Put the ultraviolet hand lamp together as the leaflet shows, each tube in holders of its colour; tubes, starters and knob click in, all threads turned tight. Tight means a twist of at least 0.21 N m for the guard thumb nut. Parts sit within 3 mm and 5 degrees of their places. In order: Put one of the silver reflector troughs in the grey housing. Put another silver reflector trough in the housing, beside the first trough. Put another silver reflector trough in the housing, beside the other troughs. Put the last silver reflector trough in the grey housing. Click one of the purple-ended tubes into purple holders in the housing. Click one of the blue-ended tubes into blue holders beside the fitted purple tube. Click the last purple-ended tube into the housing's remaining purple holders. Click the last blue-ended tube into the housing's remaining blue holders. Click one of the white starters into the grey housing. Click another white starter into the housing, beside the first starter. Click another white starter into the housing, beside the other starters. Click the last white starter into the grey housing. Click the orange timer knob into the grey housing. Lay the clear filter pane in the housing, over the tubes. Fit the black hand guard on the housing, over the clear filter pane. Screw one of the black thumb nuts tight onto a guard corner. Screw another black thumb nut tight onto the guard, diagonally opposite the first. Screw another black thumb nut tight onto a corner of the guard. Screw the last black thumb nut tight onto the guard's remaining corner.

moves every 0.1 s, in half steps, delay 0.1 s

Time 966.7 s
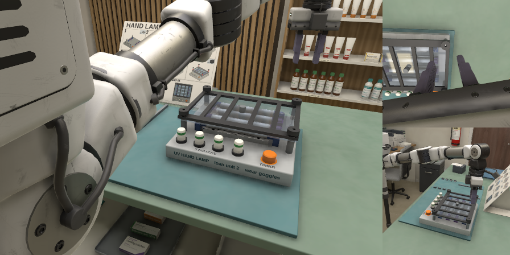C528 R574544419502600501599498487039e506509362

hold
hold
hold
hold
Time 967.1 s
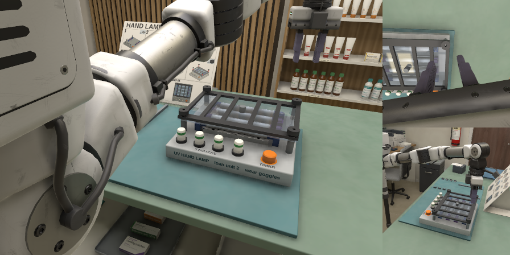C528 R574544419502600501599498487039e506509362

hold
hold
hold
hold
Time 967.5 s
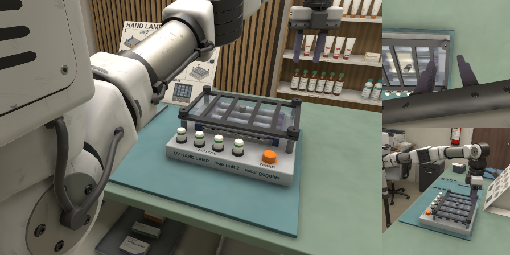C528 R574544419502600501599498487039e506509362

done
